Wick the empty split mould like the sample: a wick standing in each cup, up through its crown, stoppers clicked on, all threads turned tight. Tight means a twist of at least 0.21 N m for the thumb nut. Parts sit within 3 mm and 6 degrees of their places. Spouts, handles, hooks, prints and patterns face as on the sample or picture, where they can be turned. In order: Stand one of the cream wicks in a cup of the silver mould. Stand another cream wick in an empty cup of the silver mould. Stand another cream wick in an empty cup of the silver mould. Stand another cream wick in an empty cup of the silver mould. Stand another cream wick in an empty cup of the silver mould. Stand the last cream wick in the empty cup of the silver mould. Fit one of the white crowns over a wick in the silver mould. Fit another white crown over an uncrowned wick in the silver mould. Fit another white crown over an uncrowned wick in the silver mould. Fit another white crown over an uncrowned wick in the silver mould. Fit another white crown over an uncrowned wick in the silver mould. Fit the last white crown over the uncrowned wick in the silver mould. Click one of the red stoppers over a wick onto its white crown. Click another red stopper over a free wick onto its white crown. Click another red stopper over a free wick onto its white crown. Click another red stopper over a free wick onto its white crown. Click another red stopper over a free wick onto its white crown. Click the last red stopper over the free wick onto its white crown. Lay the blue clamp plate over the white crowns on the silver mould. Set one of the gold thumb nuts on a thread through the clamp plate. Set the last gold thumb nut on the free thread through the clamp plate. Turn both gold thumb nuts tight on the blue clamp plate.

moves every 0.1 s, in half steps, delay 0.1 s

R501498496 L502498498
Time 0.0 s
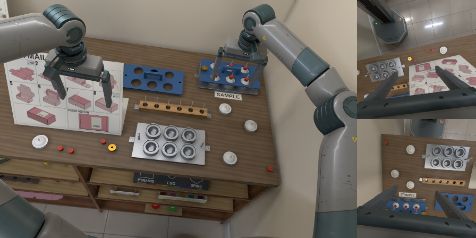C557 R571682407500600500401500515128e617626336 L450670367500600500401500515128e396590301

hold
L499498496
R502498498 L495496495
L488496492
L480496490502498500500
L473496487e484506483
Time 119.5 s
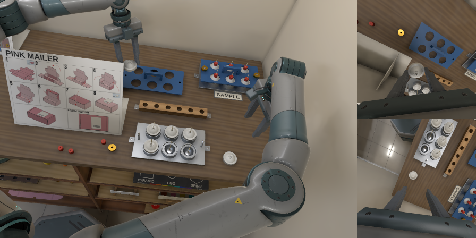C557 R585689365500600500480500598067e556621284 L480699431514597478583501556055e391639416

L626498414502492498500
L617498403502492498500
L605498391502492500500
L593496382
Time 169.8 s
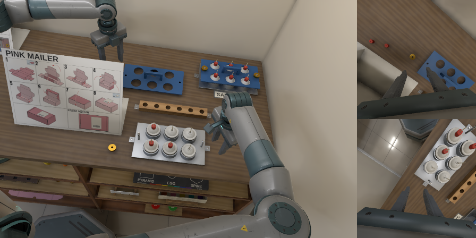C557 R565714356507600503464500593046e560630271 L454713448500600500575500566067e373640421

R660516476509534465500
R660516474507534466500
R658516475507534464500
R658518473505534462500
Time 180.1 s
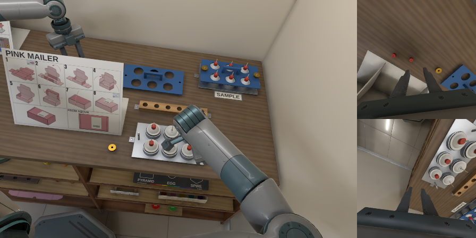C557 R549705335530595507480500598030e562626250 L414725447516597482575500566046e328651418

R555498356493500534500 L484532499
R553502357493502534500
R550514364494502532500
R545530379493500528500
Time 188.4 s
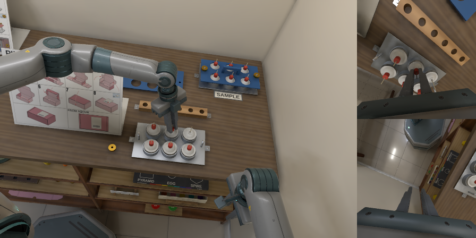C557 R564712299500600500480500598030e557631215 L520728380518596481575500566016e424655395

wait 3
L496518499
L496512499
L496506499
L496502499
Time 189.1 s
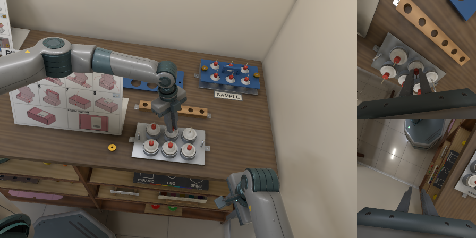C557 R564713299500600500480500598030e557631215 L520728380517597480575500566016e424655395

L496500499
L496500499500500500514
hold
hold
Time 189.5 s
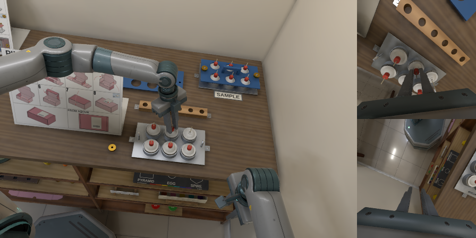C557 R564713299500600500480500598030e557631215 L520728380517597480575500566030e424655395

hold
L498494498
L498482500e506482499
L498464500e506476501
L496434501e502458508
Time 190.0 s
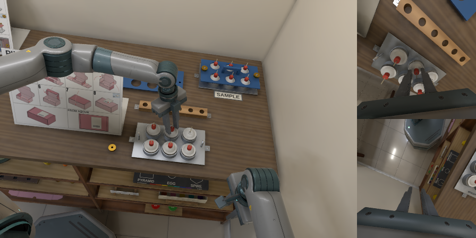C557 R564713299500600500480500598030e557631215 L520727380517597480575500566030e424653395

L493410505
L487404527500502498500
L476414556498504498516
L465440591498506498500
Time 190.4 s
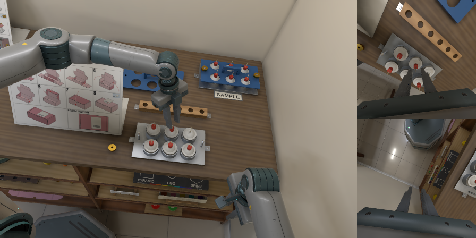C557 R564713299500600500480500598030e557631215 L520716381517597481575500566030e423647398

L456464619495510497500
L449484633495512497500
L440496638495512497500
L431502634495512497500e467500521
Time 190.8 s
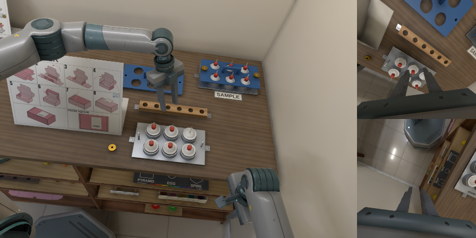C557 R564713299500600500480500598030e557631215 L514709397517596478578500562046e417644402

L418504631495512495500e465500527
L406504621495514495500e451500530
L394504611495514495500
L381504597495516495500
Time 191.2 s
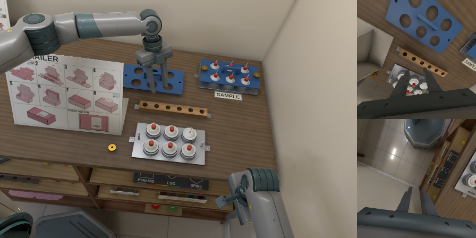C557 R564713299500600500480500598030e557631215 L503709418518595473582500557046e410644407

L370504583493516495500
L360504567493516495500
L353504552493516497500e388512541
L348504534493516497500e377514539
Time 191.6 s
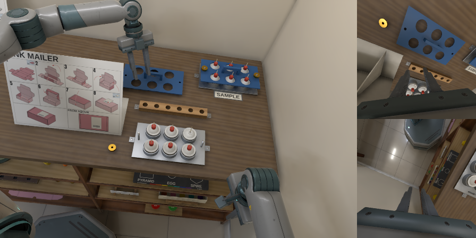C557 R564713299500600500480500598030e557631215 L481710434518593468588500548046e391647415

L343506523493516497500e370512534
L342506513491516498500e369512526
L341504509493516497500
L340504505491516498500
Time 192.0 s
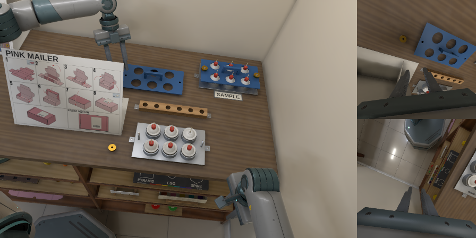C557 R564713299500600500480500598030e557631215 L460711438517592464591500542046e374648420

L340504505491516498500
L340504505491516498500
L342504505491516498500
L342504503491516498500e388500490
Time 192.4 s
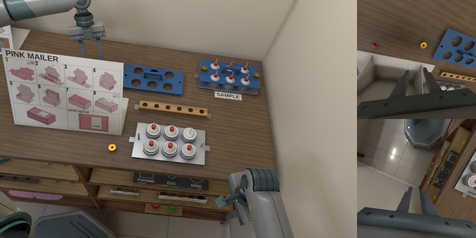C557 R564713299500600500480500598030e557631215 L435712439515590459594500534046e353650421

L342506505492514500500
L344518505492514500500
L352536503492514500500
L376562502494512499500
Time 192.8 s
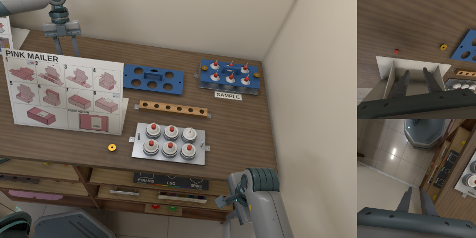C557 R564713299500600500480500598030e557631215 L411713440513588455597500526046e334650419

L405582503496510499500
L439582502
L467568500e499520496
L485542499e506514499
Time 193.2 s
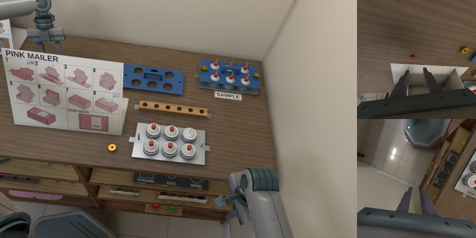C557 R564712299500600500480500598030e557631215 L393726440510587451598500520046e325656415

Le509506502
hold
hold
hold
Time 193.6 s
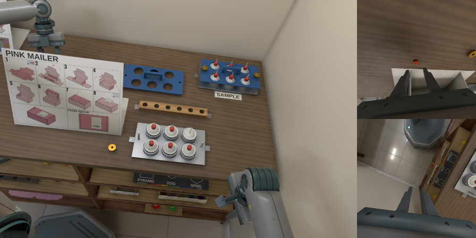C557 R564713299500600500480500598030e557631215 L392730440510587451598500520046e325656415

hold
hold
hold
hold
L502498498
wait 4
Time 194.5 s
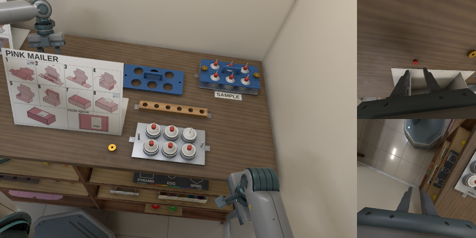C557 R564713299500600500480500598030e557631215 L393730440510587451598500520046e325656415

L499512496
L499526496
L499540496
L500548498
L500546500
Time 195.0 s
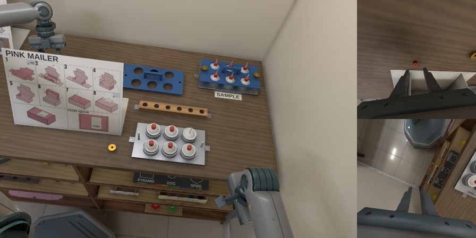C557 R564713299500600500480500598030e557631215 L393734440510587451598500520046e326659415

L500538498
L498524498
L498512498
hold
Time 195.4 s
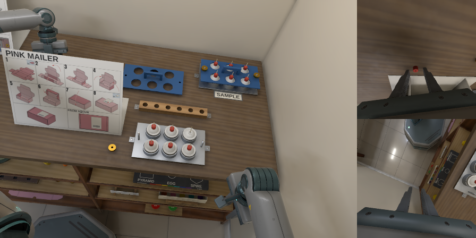C557 R564713299500600500480500598030e557631215 L393740440510587451598500520046e327661415

hold
L498500498500500500460
L498498498500500500460
L498498498500500500462
